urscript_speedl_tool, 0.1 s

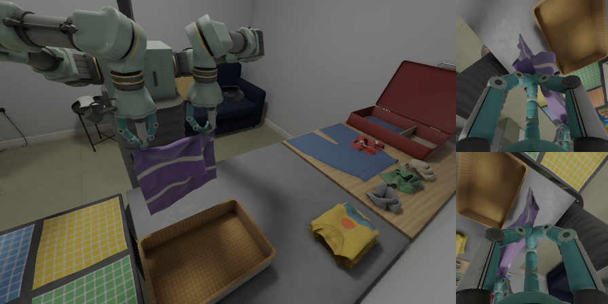R -196 301 403, 0 100 0, -50 0 87, 0, tips 0 -9 143, 5 5 142, -3 0 140. L -45 302 491, 0 100 0, 50 0 -86, 0, tips 0 10 143, 5 -2 141, -7 -3 142. Base. Camera 1492, 5 61 79, 100 -8 0

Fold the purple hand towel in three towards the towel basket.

speedl(in_tool([0.000, 0.000, 0.000, 0.00, 0.00, 0.00]), a=5) # right
rq_move(215) # right
set_thumb([0.000, 0.000, 0.000]) # right
set_index([0.000, 0.000, 0.000]) # right
set_middle([0.000, 0.000, 0.000]) # right
speedl(in_tool([0.000, 0.000, 0.000, 0.00, 0.00, 0.00]), a=5) # left
rq_move(218) # left
set_thumb([0.000, 0.000, 0.000]) # left
set_index([0.000, 0.000, 0.000]) # left
set_middle([0.000, 0.000, 0.000]) # left
set_base([0.000, 0.000, 0.00])
